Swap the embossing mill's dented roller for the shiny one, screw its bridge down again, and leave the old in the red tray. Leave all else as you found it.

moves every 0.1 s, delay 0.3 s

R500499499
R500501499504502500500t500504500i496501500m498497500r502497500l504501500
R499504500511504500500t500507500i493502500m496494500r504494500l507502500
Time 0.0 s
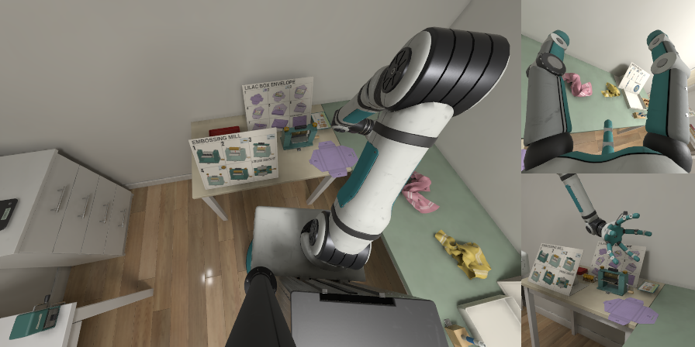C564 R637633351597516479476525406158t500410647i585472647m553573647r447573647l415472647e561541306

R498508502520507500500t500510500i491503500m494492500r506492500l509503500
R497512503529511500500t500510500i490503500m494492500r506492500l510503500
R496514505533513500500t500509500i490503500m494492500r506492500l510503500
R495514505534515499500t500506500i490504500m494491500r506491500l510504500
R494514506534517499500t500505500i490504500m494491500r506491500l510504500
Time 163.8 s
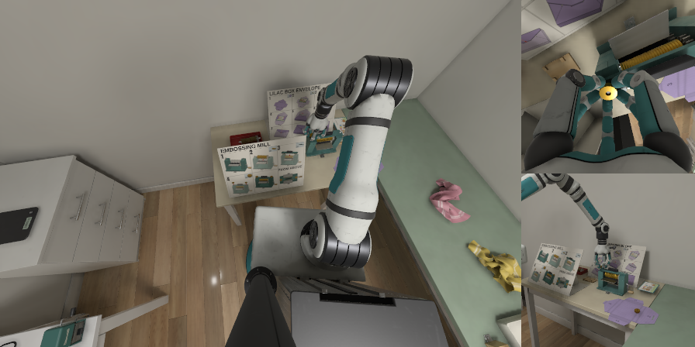C564 R572694404500600500547500412028t500478645i521494645m513517645r486517645l479494645e560562330

R501499499500448500500m500501501r500501501
R501499499500448500500
R500499499500449500500t500499500
R500499499500449500500
R500499499500448500500
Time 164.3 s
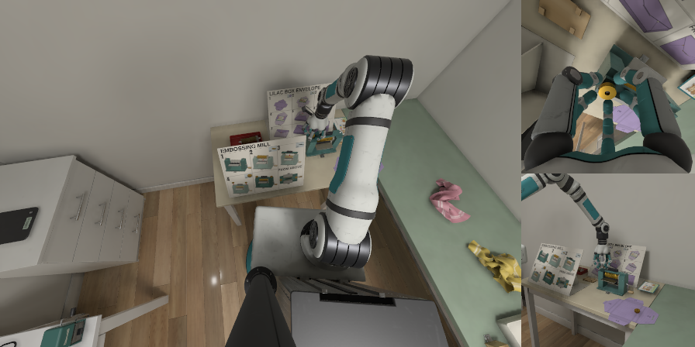C564 R572694404500600500600500491040t500473647i526491646m517523646r483523646l474492646e560562330

R501499499500448501500
R501499499500448501500
R501499499500452500500t500502500i499500500m499499500r501499500l501500500
R501499499500469500500t500505500i496501500m497496500r503496500l504501500
R500499499500488500500t500508500i493502500m495494500r505493500l507502500
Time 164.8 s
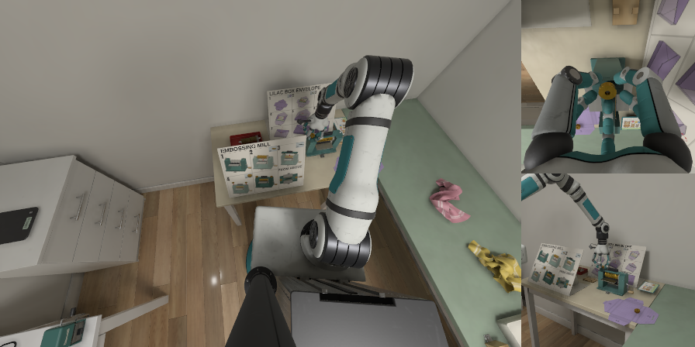C564 R572694404500600500571500571040t500472647i526491646m516523646r484523647l474492646e561562330

Rt500505500i491503500r503496500l509503500
Rt500505500i496502500m497496500r503495500l504501500
Rt500500499i496502500m498496500r502496500l504501500
Rt500506497i494502496m496494496r505493496l506502496
R501499499500504500500t500511494i487504492m492489492r508488492l513504492
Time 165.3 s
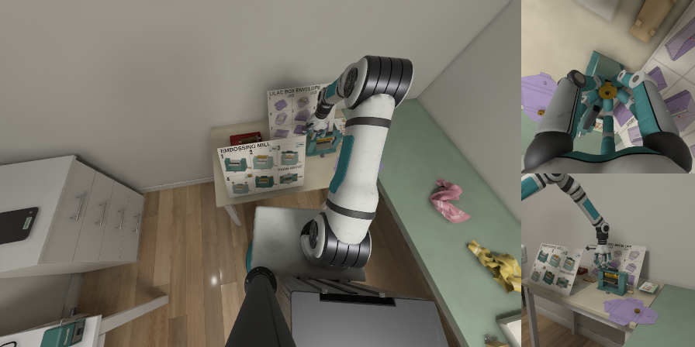C564 R572694404500600500530500595027t500478647i520493647m512518647r488518647l480494647e561562330

R501499499500522500500t500515492i482506488m489485488r511485488l518506488
R501499499501541500500m490486490
R501498499501550500500t500514492i482506488m490485489r510484488l518505489
R500498499500552500500i481506489
R500498500500553500500t500515492m489485489
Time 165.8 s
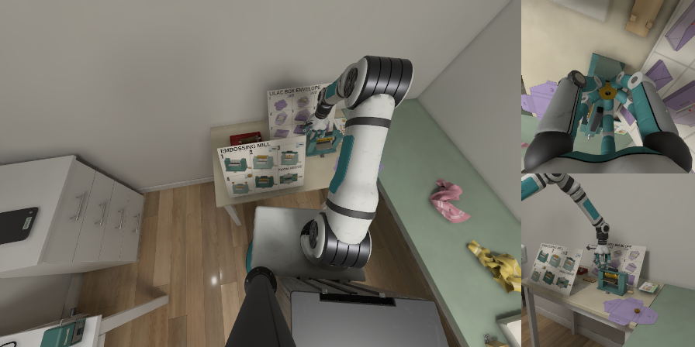C564 R572694404500600499551501586021t500480646i518494645m510515645r490515645l482494645e561562330

R500498499500552500500l519505489
R501498499500552500500r510483489
R501498500500552500500
R501498500501552500500
R500498499501552499500
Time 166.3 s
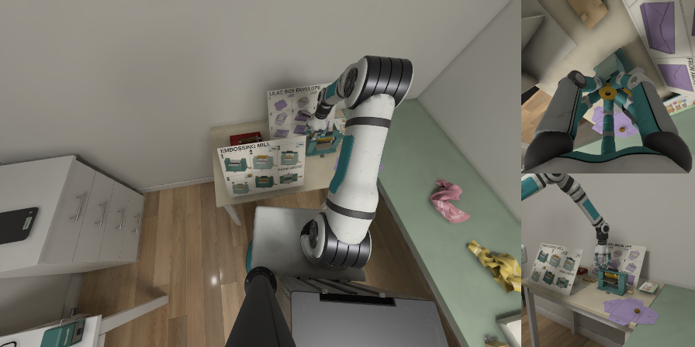C564 R572694404500600500600500505021t500481645i517494645m510515645r490515645l482495645e561562330

R500498499500552499500
R501498500500552500500
R501498500500552500500
R501498500501549500500t500511495i486505492m493488493r508486492l515504492
R501498500501531500500t500504499i495502498m498496498r503495498l505501498
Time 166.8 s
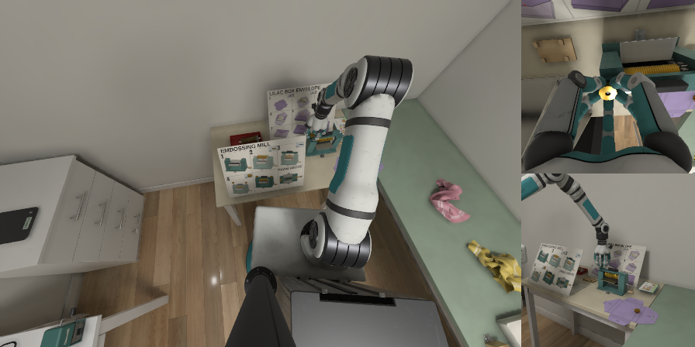C564 R572694404500600500567500426021t500481645i517494645m510515645r490515646l482495645e560562330

R501498500500512500500t500499500i500499500m500500499r500500499l500499500
R501498500500502500500i500499500m500500499r500500499l500499500
R501499499500495500500t500499499i501499499m500500499r500500499l500499499
R500499499500477500500t500499499r500500499l499500499
R500499499500458500500t500497500i503499500m502501500r499501500l497499500
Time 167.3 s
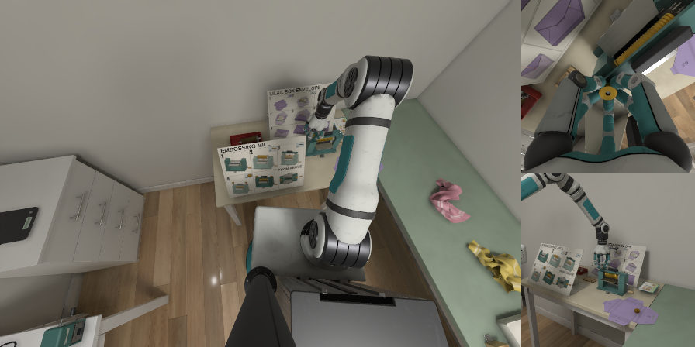C564 R572694404500600500505500400025t500480646i518494646m511517646r489517646l481495646e561562330

R501499499500449500500t500494501i506498501m504504500r496505500l494498500
R501499499500448500500i507498501m506505501r495506500l493498501
R501499498500448500500t500496501m504504501l495498501
R500499498500448500500r498502501l498499501
R500499499500448500500
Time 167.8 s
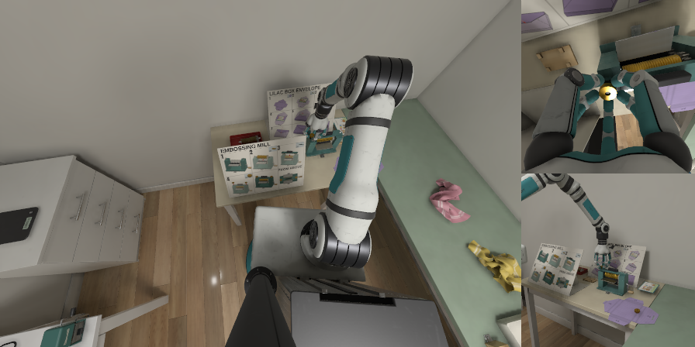C564 R572694404500600500563500423033t500475646i522492646m513520645r486520646l477493646e561562330

R500500499500448501500
R501500499500449501500
R501499499500449500500
R501498499500448500500
R500499499500448500500
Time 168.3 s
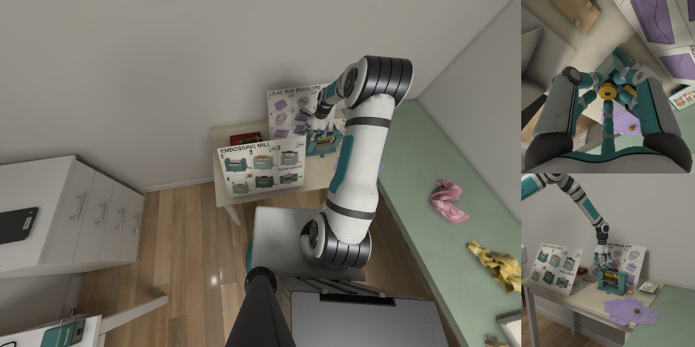C564 R572694404500600500599500510040t500473647i526491646m516522646r483523647l474491647e561562330

R501499499500448500500
R500499499500452500500t500502500i499500501m500499501r501498500l502501500
R500499499500470500500t500505500i496501501m498497501r503495500l505502500
R500499499500488500500t500505500i492503500m495494500
R501499499t500505500i494502500m496495500r504495500l505502500
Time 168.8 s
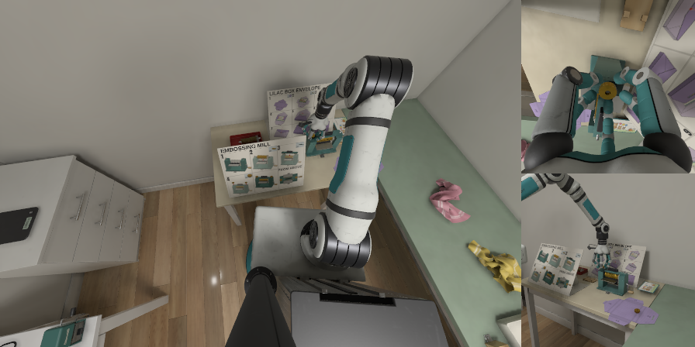C564 R572694404500600500555500583040t500473647i526491646m516522646r483523647l474491647e561562330

Rt500505500i494502500m496495500r504495500l505502500
Rt500505500i496501500m497496500l505502500
Rt500504497i493502496m496494496r504495496l506502496
R501499499500504500500t500507495i488504492m494491493r506491493l510503493
R501500499500522500500t500509494i485505491m492489492r508489492l513503492
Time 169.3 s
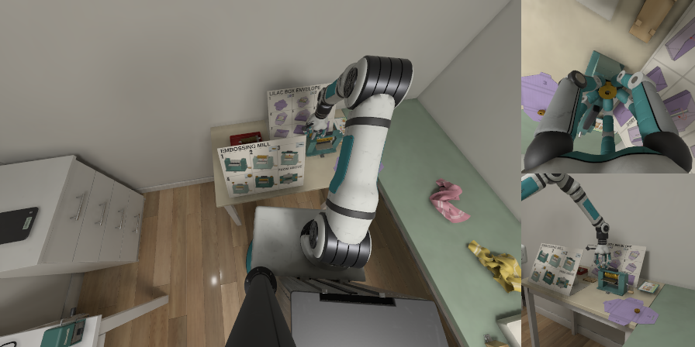C564 R572694404500600500530500595025t500479647i520493648m512517647r488517647l480494647e560562330

R501498499501541500500t500509495l513503493
R501498499501550500500t500510495i484505491m491489493r508489493l514503493
R500498499500552500500t500511494i482505489m490488491r509487491l516503491
R500498499500553500500t500513493i480506488m489486490r510486490l518504490
R500498499500552500500t500514492i479506487m488485488r511485489l520504488
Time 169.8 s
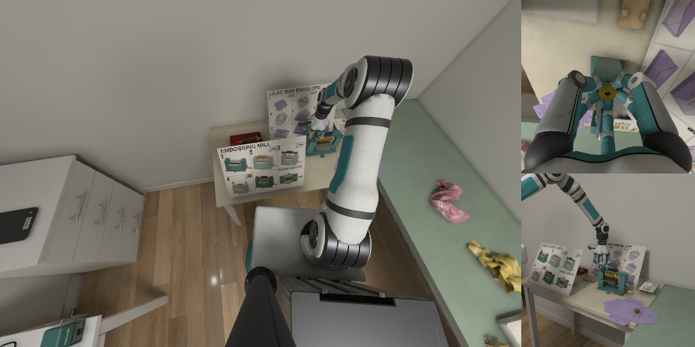C564 R572694404500600500566500575021t500481645i518494646m511514645r489515645l481495645e561562330

R500498499501552500500m488485489
R500498499501552500500
R500497499500552500500t500513493
R500498500500552500500
R500498500500552500500
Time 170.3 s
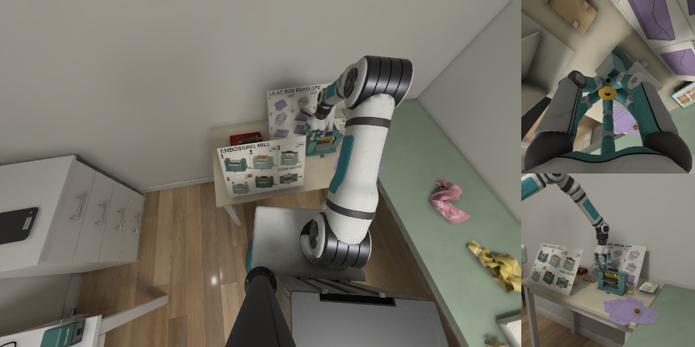C564 R572695404500600500599500486020t500481645i518495646m510514645r489514645l482495645e560562330

R500497500501552500500
R500498500501553500500
R500498500500549500500t500510495i484503491m491489492r509489492l515502492
R501498500500531500500t500503499i494501498m497496498r503496498l505501498
Rt500499500i501500500m500501500r499500500l499500500
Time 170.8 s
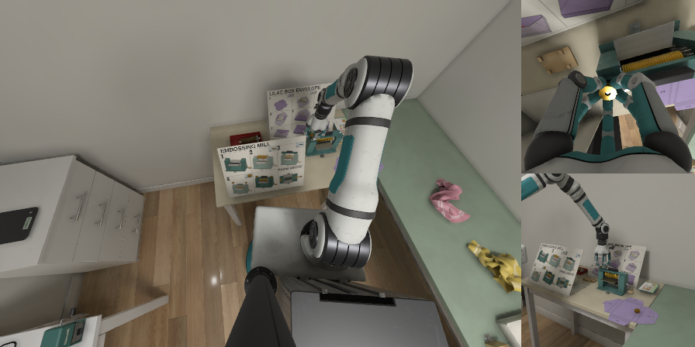C564 R572695404500600500542500409020t500481645i518495646m510514645r489514645l482495645e560562330

hold
R500498500500496500500t500499499m500500499r500500499
R500498499500477500500i500499499m500500499r500500499l500499499
R501499499500458500500t500497500i502499499m501501499r499502499l498498499
R501499499500450500500t500494501i506497500m504505500r497505500l495497500
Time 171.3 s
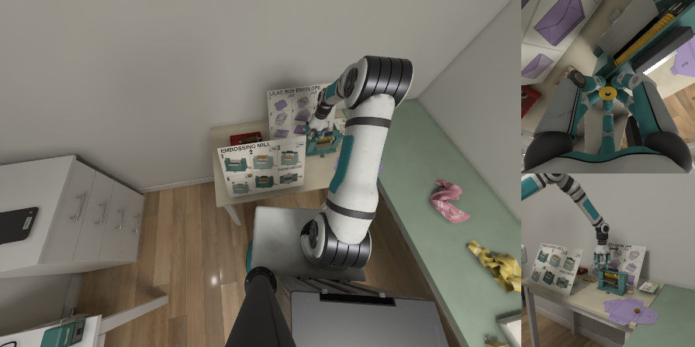C564 R572694404500600500507500400025t500480645i520495646m511517646r488516646l479495646e561562330

R501499499500448500500t500494501m506506500r497506500l494497501
R500499499500448500500m504505501
R500500499500448500500t500498501r499502501
R501500498500448500500m500501501l499499501
R501499498500448501500t500499501r500500501
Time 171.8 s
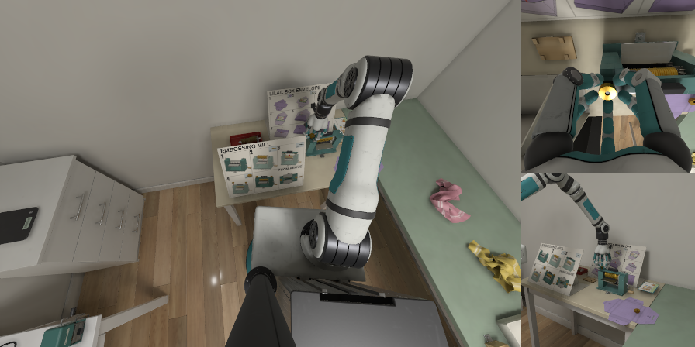C564 R572694404500600500577500436036t500474646i525492646m516521645r485521646l475492645e560562330

R501498499500448501500t500499500
R501499499500449500500
R500499499500449500500
R500499499500448500500
R500499499500448500500
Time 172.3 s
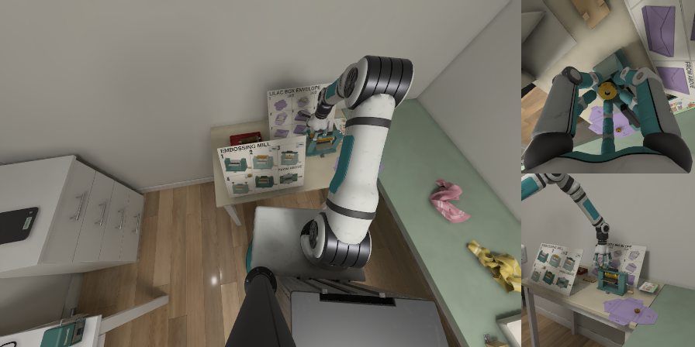C564 R572694404500600500596500529040t500472647i526492646m516523647r484523647l474491647e561562330

R501499499500452500500t500502500i499500501m499498500r501498500l502501500
R501499499500469500500t500505500i496501501m497496500r503495500l505502500
R501499499500488500500t500508500i493502500m495493500l508503500
Rt500505500i494502500m497496500r503495500l505502500
Rt500505500i494502500m497495500r504495500l505502500
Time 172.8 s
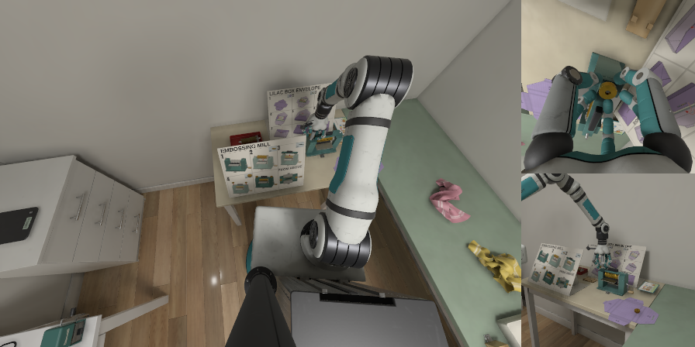C564 R572694404500600500535500594039t500473647i526492647m516522647r484522647l474491647e560562330

Rt500502499i498501499m499498499r502498499l502501499
Rt500507497i491503495m494492495r506492495l509503495
R500500499500504500500t500512493i484505490m491487490r509487490l516505490
R500499499500522500500t500511494i486504491m492488492r508489492l514504492
R500498499500541500500i487504492l513504493
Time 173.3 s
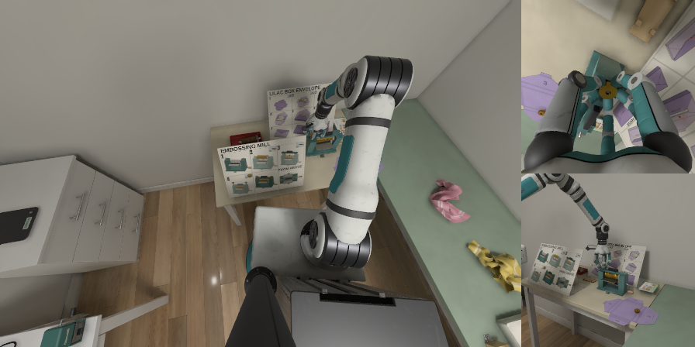C564 R572694404500600500530500595025t500479647i520494647m512517647r488516647l481494647e561562330

R501498499501550500500i486505492r507489493l513504493
R501498500501552500500t500512493i484505491m491487491r508487491l516504491
R500498500500552500500t500513493i482506490m490485490r509485490l518505490
R501498500500552500500t500514492i482506489m489484489r510484489l519505489
R501498500501553500500m490484489
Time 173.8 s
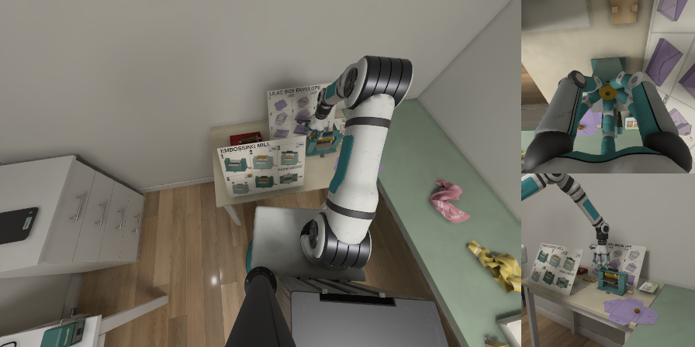C564 R572695404500600500580500560022t500480646i518494645m511515645r490515645l483495645e561562330

R501498500501553500500
R501498500501552500500
R501498500500552500500
R501498500500552500500
R501498500500552500500
